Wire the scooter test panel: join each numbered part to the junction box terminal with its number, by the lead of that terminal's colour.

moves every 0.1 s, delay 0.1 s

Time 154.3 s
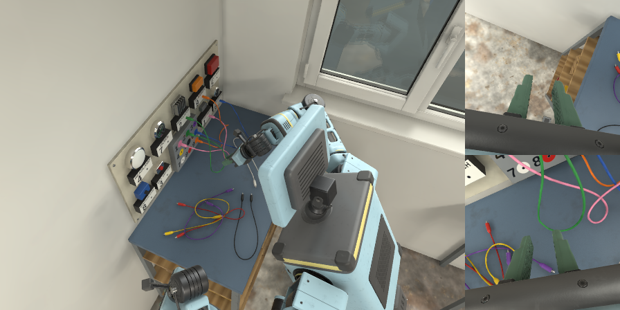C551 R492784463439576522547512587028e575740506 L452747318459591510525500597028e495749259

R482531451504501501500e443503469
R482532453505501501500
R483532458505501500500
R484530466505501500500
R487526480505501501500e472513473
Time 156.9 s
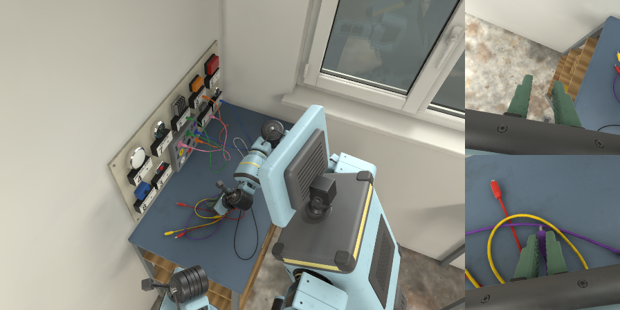C551 R476817437438571534548500588011e543754484 L452747318459591510525500597028e495749259

R512475498e506480505
R516462509500499500500e517474516
R517455523500499500500e529473525 Le500501500
R517453534500499500500e538475530
R516455539500499500500e544477530
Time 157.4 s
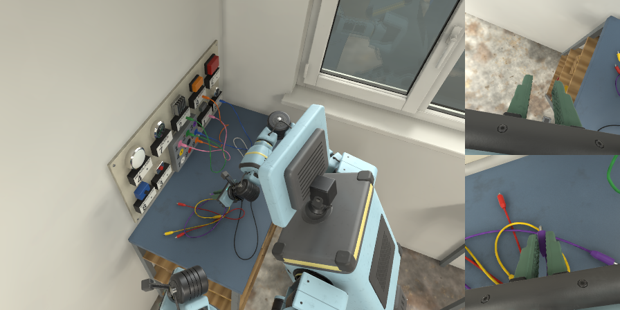C551 R483800443437571532546500589011e554741494 L452747318459591510525500597028e495748259

R514455543500499500500e548479528
R514457545e550484525
R513458547500499500500e551489522
R511460548e548494518
R508461549e541498513
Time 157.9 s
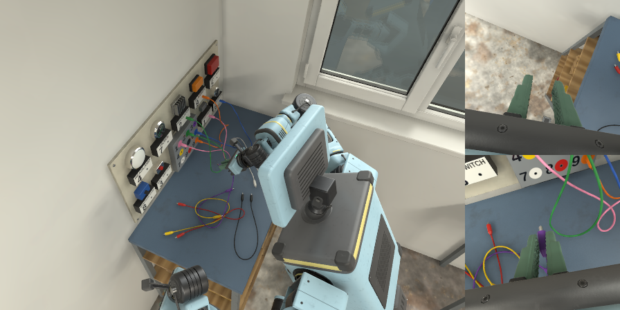C551 R491774470436571531544501590011e581734507 L452747319459590510525500597028e495748259

R504464551501500500500e536499510
R496471553501499500500e527502507
R487478555e515503504
R475492551500499500500e498505501
R464506544e484505498
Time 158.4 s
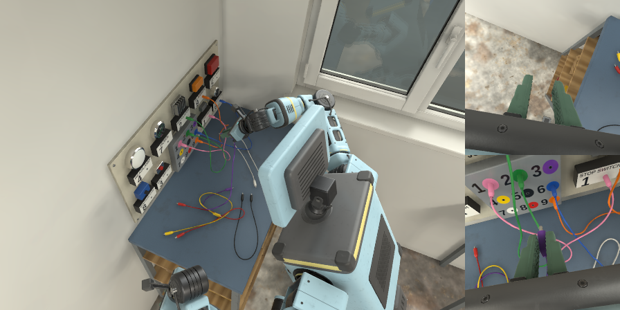C551 R488761496436571530543500590011e592735510 L453747318459590510525500597028e495748259

R459518534501499500500e475507496
R460523523e471507494
R468521514501499500500
R477516508
R488508503
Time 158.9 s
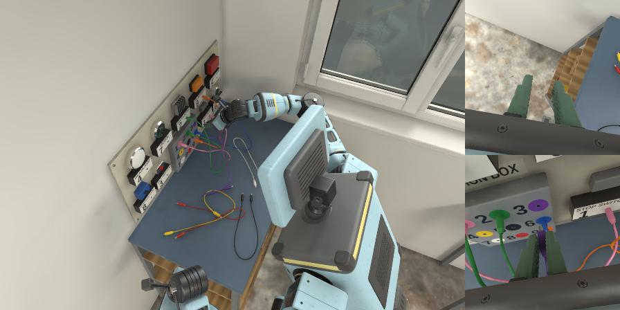C551 R469770510436571529541500591011e579738508 L452747318459591510525500597028e495748259

hold
hold
hold
R500501500
hold
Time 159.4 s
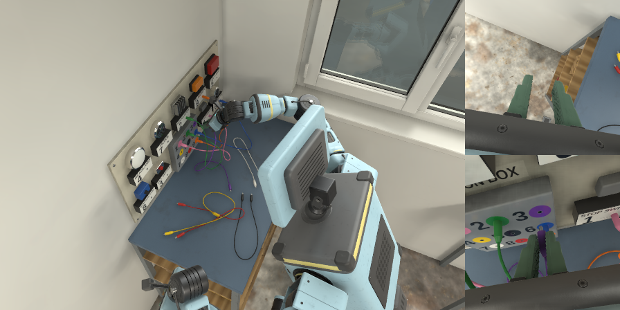C551 R467771510436571529541500591011e579738507 L452747319459590510525500597028e495748259

hold
hold
hold
hold
hold
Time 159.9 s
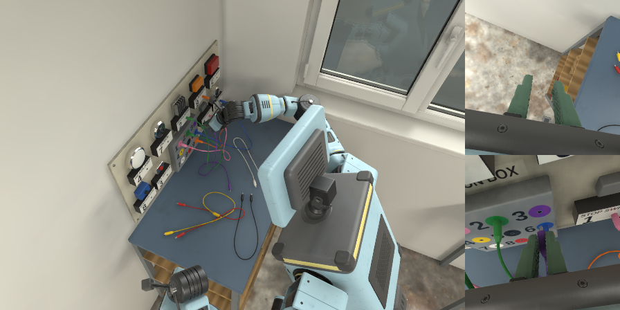C551 R467771511436571529541500591011e579739508 L452747319459591510525500597028e495748259

R496501502500500502500
R493502505501499503500
R492502505501499502500
R491501505501500502500
R491500504
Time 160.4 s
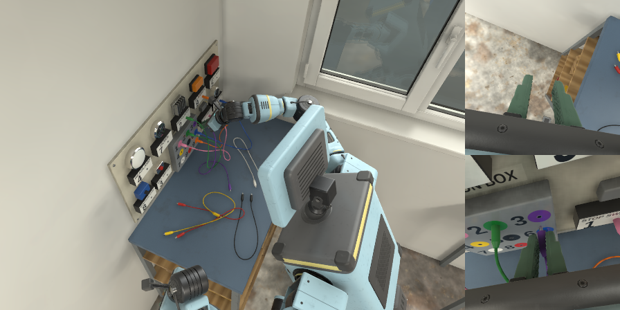C551 R465772512433569529540500592011e577740507 L452747319459591510525500597028e495748259

R493500503500500500500
R493500503
R492500503
R491500504
R489500505
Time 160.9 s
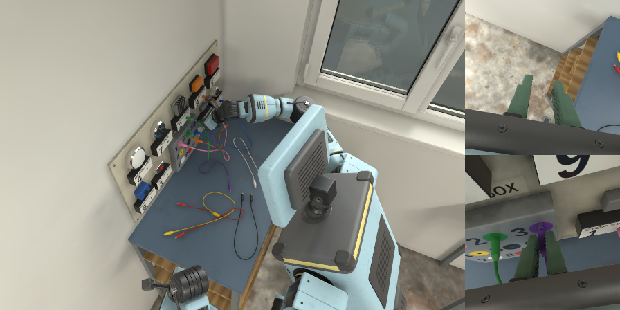C551 R461772514433569529540500591011e574740506 L453747318459590510525500597028e495748259

hold
R494500503
R494500503
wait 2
R498500501
R501500499
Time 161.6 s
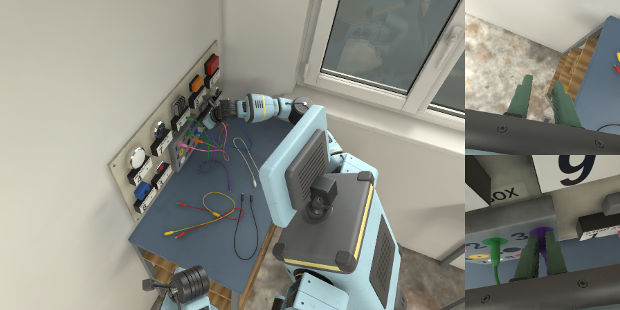C551 R460772514434569529540500591011e573740505 L453747318459590510525500597028e495748259

R502500499
hold
hold
R501499500
hold
hold
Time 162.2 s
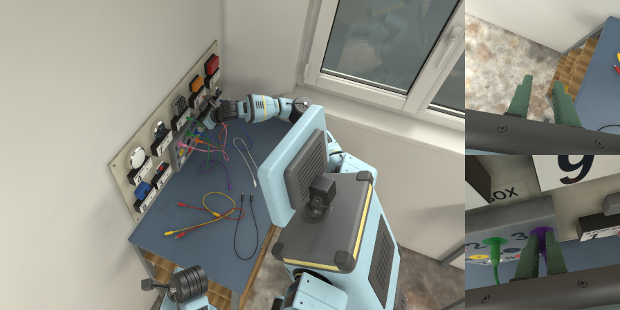C551 R460772514433568529540500592011e574741506 L452747318459591510525500597028e495748259

hold
R501499500500500500513
hold
hold
hold
R503497498500499500504
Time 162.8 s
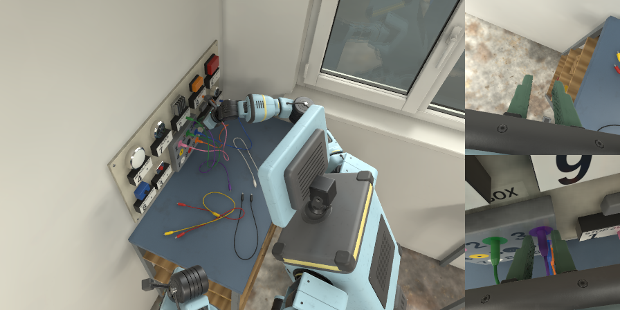C551 R460772515433568529540500592024e574740506 L452747319459590510525500597028e495748259

R510489495500496500500
R520480490500491500500
R532474483500484500500
R539477476500478499479
R541489470500472499500e541505511
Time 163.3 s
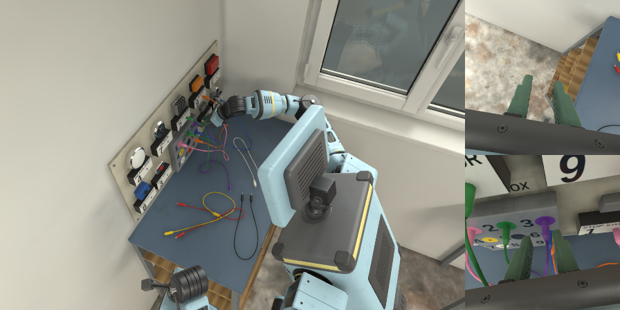C551 R471763509429568517523500597028e587740510 L452747318459591510525500597028e495748259

R538505466500468499500e537510509
R534518465500467499500
R530526464500466499500
R527533463500465499500
R525537463501466499500
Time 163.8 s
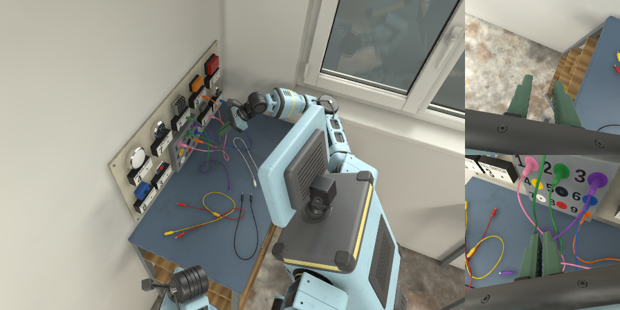C551 R490769490432569475465500594004e602748514 L452747319459591510525500597028e495749259

R523541463501467499500
R520544463500467499500e495513501
R515547464500469499500
R510547466501472499500
R503546470501477499500
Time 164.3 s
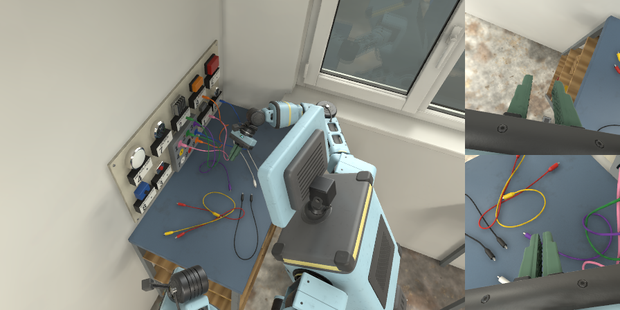C551 R501792470459570441418500557004e598757514 L452747318459591510525500597028e495749259

R498540476501484500524
R496531483500490500500
R497520490500494500500
R498509495
hold
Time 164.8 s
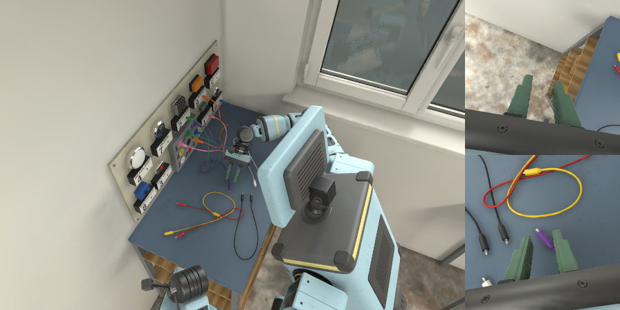C551 R500809460474570434407500536028e589763513 L452747319459591510525500597028e495749259

hold
hold
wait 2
R498508497500499500500
R497516493e494503498
R497518494
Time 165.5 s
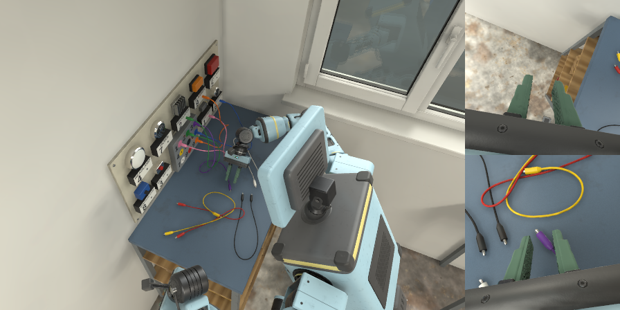C551 R499811459475570434407500536028e588764512 L453747318459590510525500597028e495749259

R498515497
R500511499
R500505500
hold
R500501500
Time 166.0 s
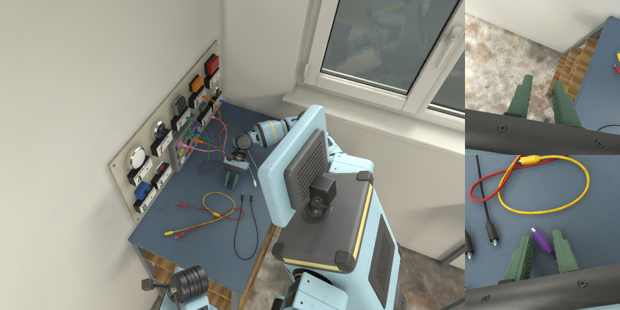C551 R499817458475570434407500536028e587766512 L452747319459591510525500597028e495748259

R500500500500500500472
R500500500
hold
hold
hold
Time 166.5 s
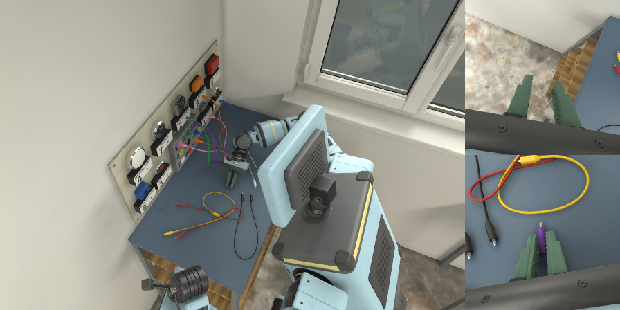C551 R499817458475570434407500536011e587766512 L452747318459591510525500597028e495748259

hold
hold
hold
R502489506500503500500
R505476513500507500500
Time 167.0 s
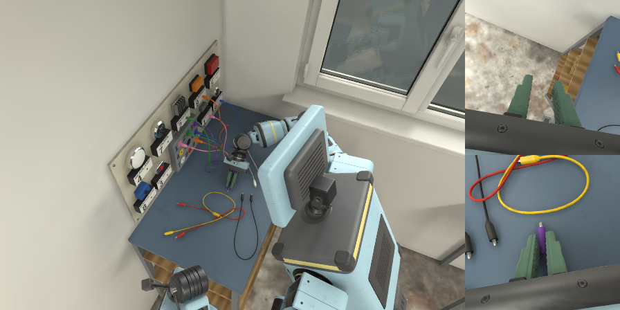C551 R499815459474570434407500537011e588765512 L452747318459591510525500597028e495749259

R507461519500512500500
R507452522500516500500e530478506
R499448521500522500500e526476504
R490450516500527500500e518478502
R479460506500529500500e503478500
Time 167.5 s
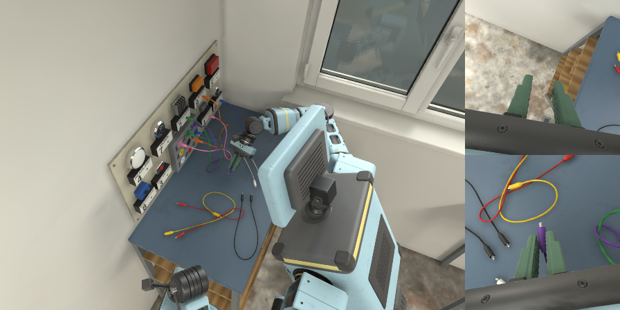C551 R499791469452571448426500567011e601754514 L453747319459590510525500597028e495749259

R470472497499530500500e487478497
R463483489499529500500
R461492485499527500500
R459497482499526500500
R456500479500526500500e447495484
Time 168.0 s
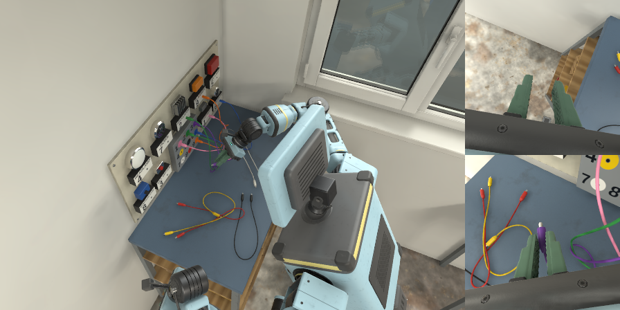C551 R480782464433571478469500595011e586744511 L452747319459591510525500597028e495748259

R453502477500528500500e438503477
R449505476499530500500e433499467
R446507476499530501500
R448508479500528501500
R453511484500526500500
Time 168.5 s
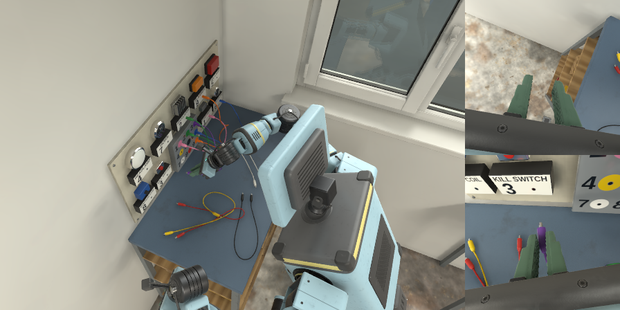C551 R452785452431571515521500598011e551744491 L452747318459591510525500597028e495748259

R464511494500519500500
R476512502500512500500e478504474
R488509505
R496503502500502500500
hold
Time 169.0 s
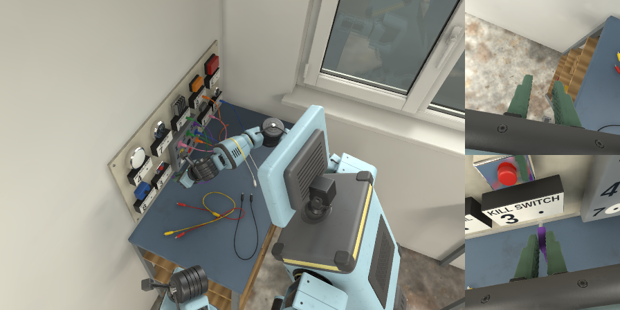C551 R441789451435570529540500591011e540745479 L452747319459591510525500597028e495749259

hold
hold
hold
hold
R500501501
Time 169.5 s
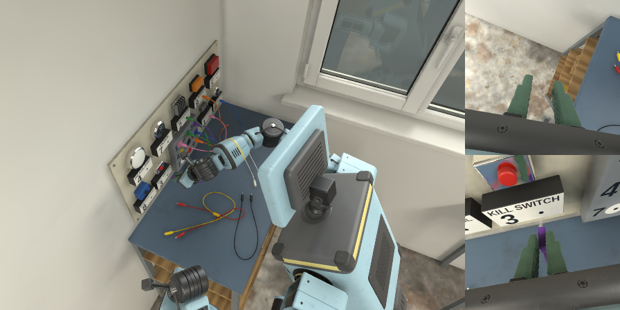C551 R441789451435570529540500591011e540745479 L452747319459591510525500597028e495749259

hold
hold
hold
hold
hold
R498501502
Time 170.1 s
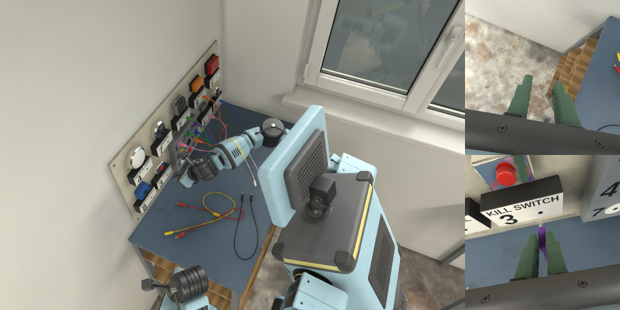C551 R441789451435570529540500591011e540746479 L452747318459591510525500597028e495749259

R496503505500499500500
R494503505
R494502505
R493500503
R493500503
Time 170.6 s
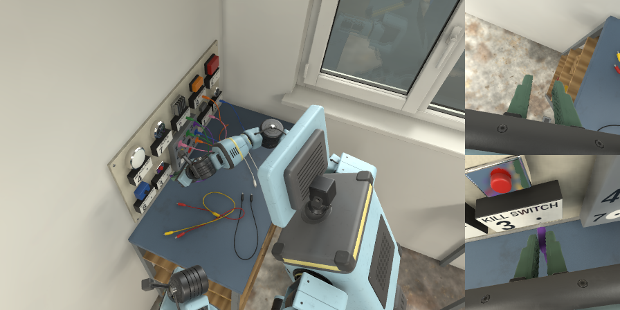C551 R438790453435570528540500592011e539747478 L452747318459591510525500597028e495749259

R493500503
R492500504
R489500505
R487501507
hold
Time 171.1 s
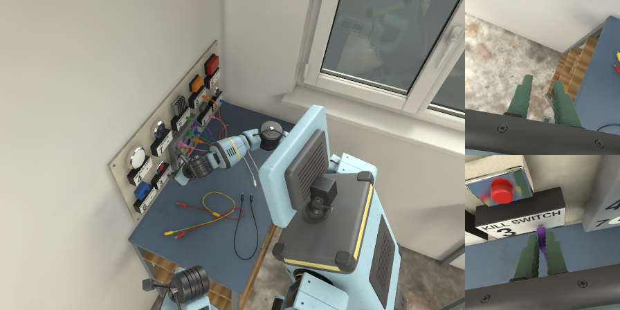C551 R435790454436572528540500592012e537748476 L453747318458590510525500597028e495749259

hold
R491499505
hold
R492499505
R496499503
R502499500
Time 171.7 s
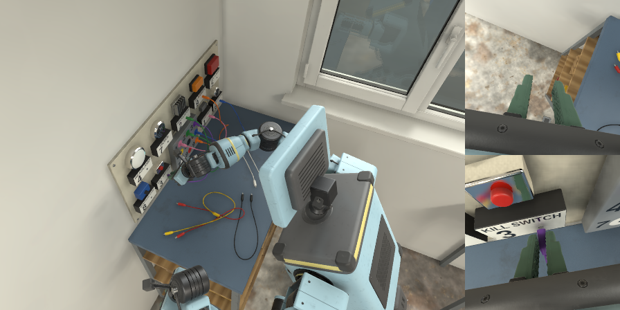C551 R435790454436572528540500592011e537748476 L453747318459590510525500597028e495749259

R512498495
R521496491e510492512
R519495491
hold
R500502500
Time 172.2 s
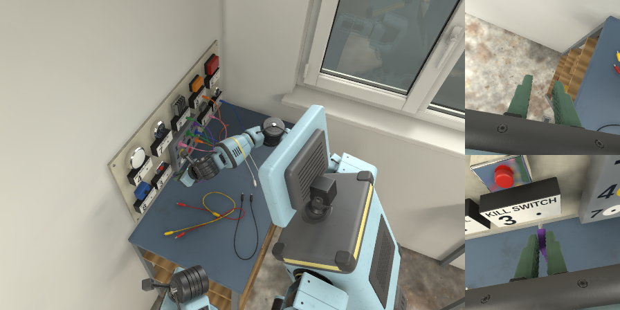C551 R441789451435570528540500592011e540746480 L453747318459590510525500597028e495748259

hold
hold
hold
hold
R497502501498500496500
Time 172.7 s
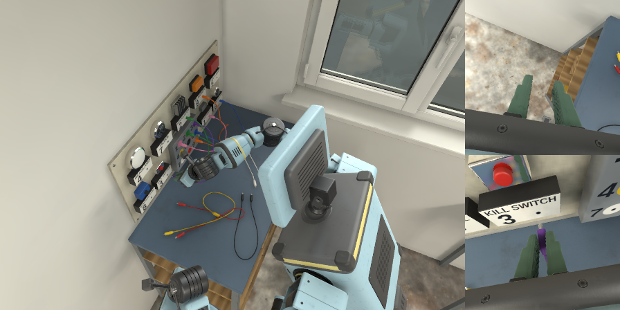C551 R441789452435570528540500592011e540746480 L452747318459591510525500597028e495748259

R494503502497500493500
R493502502498500495500
R493501502499500498500
R493501503
R493500503
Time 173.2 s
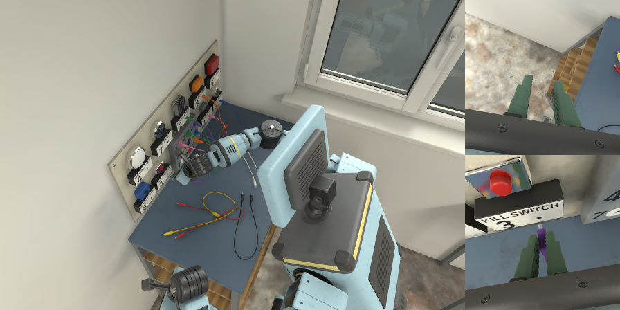C551 R438790453440576526540500592011e538746477 L452747318459591510525500597028e495748259

R493500503
R492500504
R491500505
R488500506
R490501505
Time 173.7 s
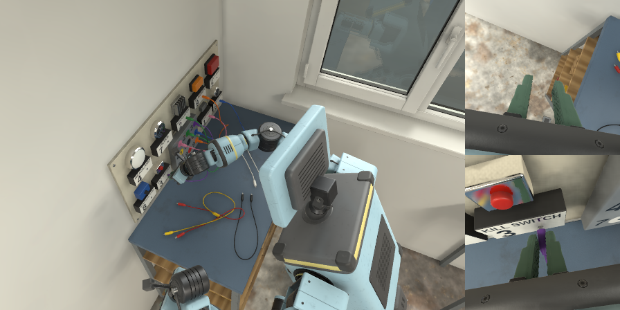C551 R435790454441577526540500592011e536747474 L453747318458590510525500597028e495748259

hold
hold
hold
R498501501
R501501500
R502501499
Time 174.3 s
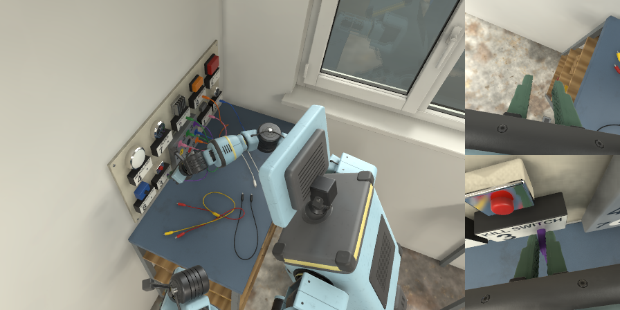C551 R434790454440576526540500592011e536747475 L452747318459590510525500597028e495748259

hold
hold
R500500500500500500500
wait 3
R501500500500500500513
hold
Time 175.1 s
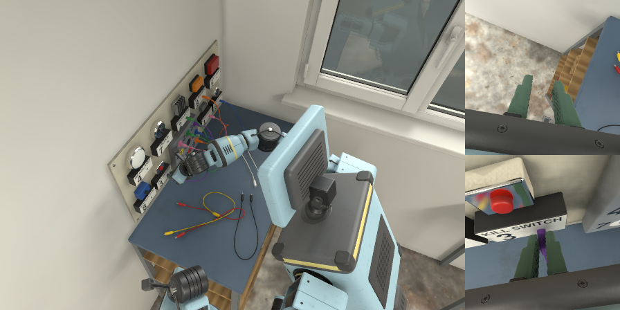C551 R434790454439575526540500592011e537748475 L452747318459591510525500597028e495748259

hold
hold
R500499500500500500504
R506492497500497499500
R515483493500494499500
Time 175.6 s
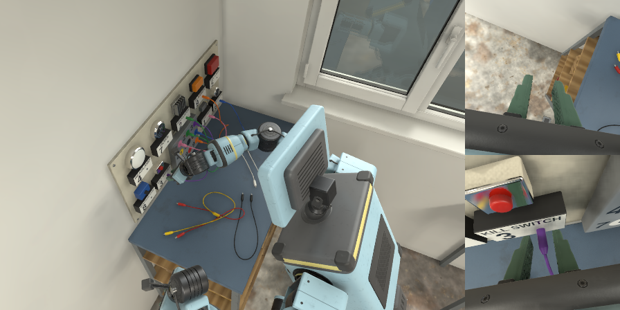C551 R435790454439575526539500592028e537747476 L452747318459591510525500597028e495748259

R526471489500490500500
R534463486500486500479
R539458483499481499500e528479527
R541458482500478499500e529480525
R539460481500473499500e528486523
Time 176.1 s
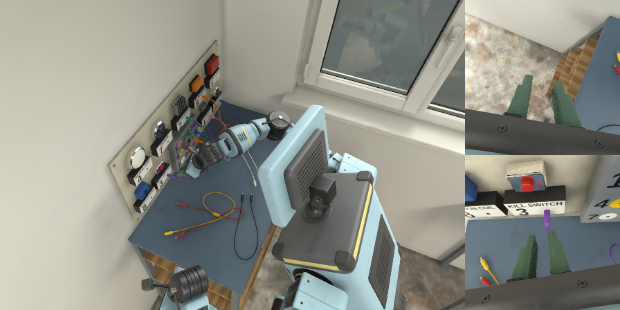C551 R451772447435576509514500599004e550738489 L452747318459591510525500597028e495749259

R536466482500469499500e526493521
R529475485500467499500
R522484487500466498500
R516492490500465498500
R511496492501466499500
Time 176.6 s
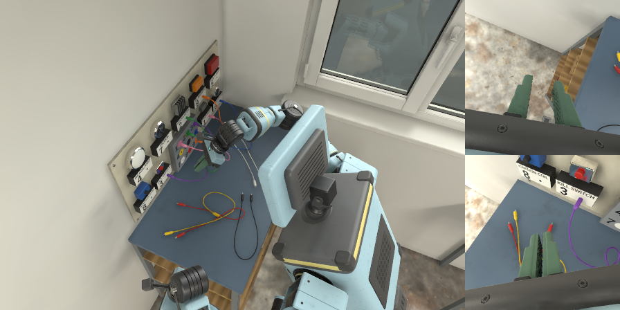C551 R467757439443577472457500590004e559739497 L453747319459590510525500597028e495748259

R507502493501466499500
R504506493501466499500
R501509495501466500500e482511489
R499511496501466500500e479509483
R499514496501466500500e475509478
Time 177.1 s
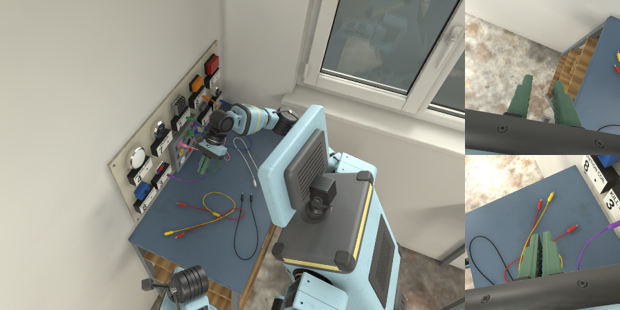C551 R470759436471578445412500547004e551746492 L452747319459591510525500597028e495748259

R498516496501466500500e473506473
R499519496502466500500e473503469
R500520496502466500500
R501522495502466501500
R503526494502467501500
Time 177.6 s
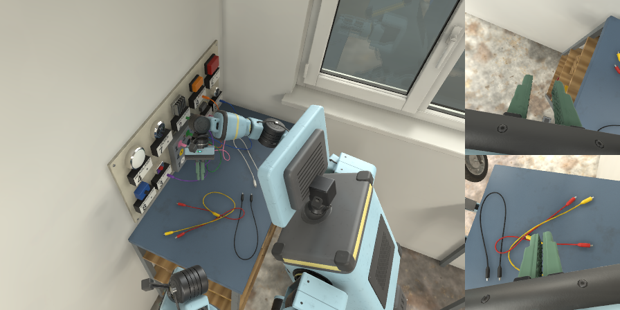C551 R470768434510579439401501484004e536748474 L452747318459591510525500597028e495748259

R505527494501470501500
R506526494501474501500
R507527494501476501500e489501474
R512536491502474501500e492505483
R517546489502472501500e497516493
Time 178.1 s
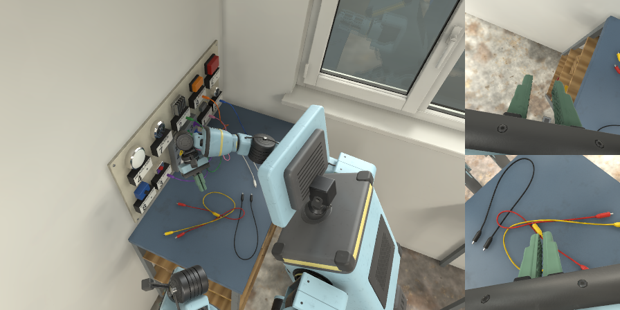C551 R473783430538580453422500437004e529750459 L452747319459590510525500597028e495748259

R520550487501476500500
R520545488500483501514
R517536491500488501500
R512525494500492500500
R506514496
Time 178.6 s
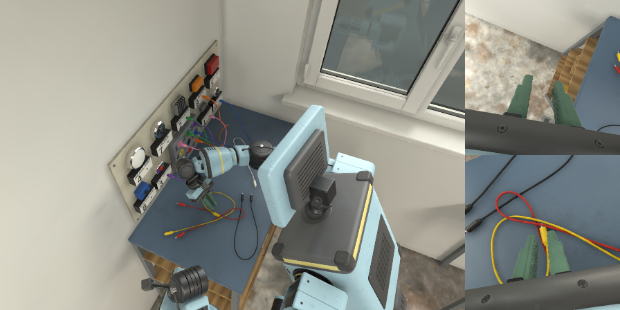C551 R483806424551581470450500414018e529762461 L452747319459591510525500597028e495749259

R502505498
hold
hold
hold
hold
R500508500
